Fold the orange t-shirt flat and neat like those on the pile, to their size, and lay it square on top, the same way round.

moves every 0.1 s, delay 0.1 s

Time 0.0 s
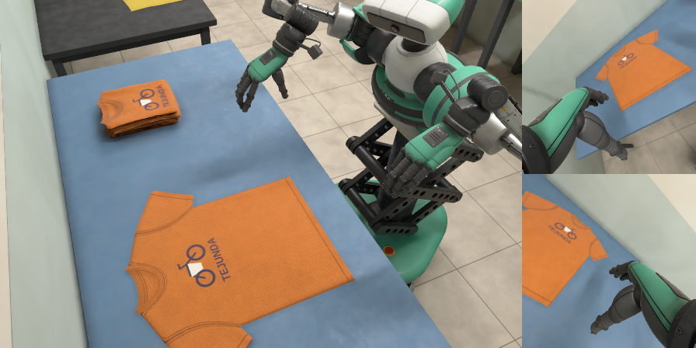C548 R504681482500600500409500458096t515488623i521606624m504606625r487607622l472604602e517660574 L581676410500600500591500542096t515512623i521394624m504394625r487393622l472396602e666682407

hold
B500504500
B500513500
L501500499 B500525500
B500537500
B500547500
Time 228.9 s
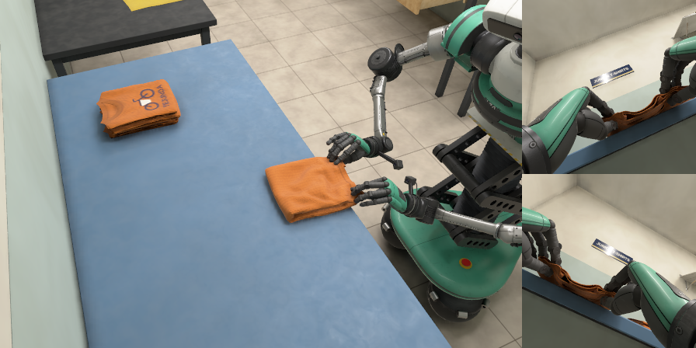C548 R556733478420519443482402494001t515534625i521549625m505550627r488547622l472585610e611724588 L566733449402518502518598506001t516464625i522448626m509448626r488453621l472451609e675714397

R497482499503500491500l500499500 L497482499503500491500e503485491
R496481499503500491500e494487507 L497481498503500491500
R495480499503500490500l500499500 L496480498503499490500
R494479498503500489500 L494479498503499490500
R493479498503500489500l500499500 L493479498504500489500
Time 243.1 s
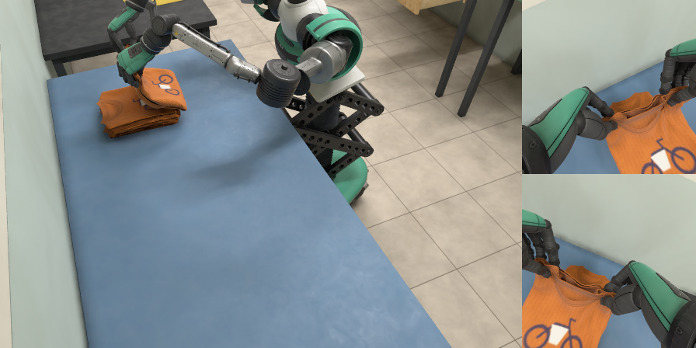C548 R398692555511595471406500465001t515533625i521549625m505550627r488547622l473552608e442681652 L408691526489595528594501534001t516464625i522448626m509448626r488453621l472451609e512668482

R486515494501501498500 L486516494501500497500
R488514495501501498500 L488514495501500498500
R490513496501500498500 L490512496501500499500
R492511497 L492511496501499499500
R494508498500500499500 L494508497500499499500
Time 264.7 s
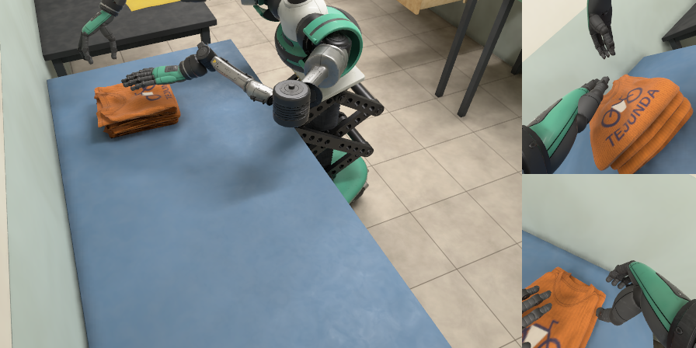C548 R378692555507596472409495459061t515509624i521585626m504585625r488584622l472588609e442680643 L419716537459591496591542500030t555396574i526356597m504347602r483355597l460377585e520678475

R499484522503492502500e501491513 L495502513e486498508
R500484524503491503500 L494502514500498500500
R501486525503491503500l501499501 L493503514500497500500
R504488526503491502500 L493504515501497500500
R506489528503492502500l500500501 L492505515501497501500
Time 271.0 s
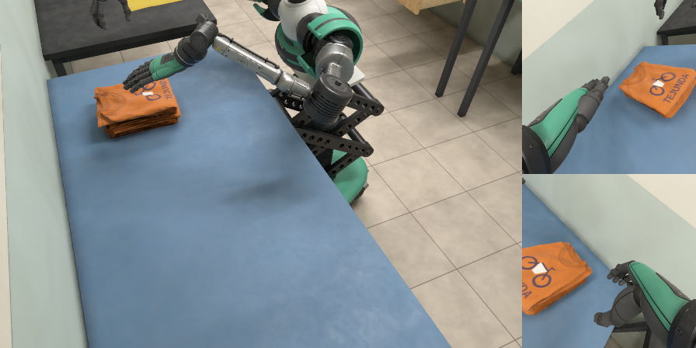C548 R385680586505599485427494432073t515503624i521591626m504591625r487591622l473592608e446678666 L438682497491599510599510494029t555396574i526357597m504347602r483355597l460377585e542670468

done
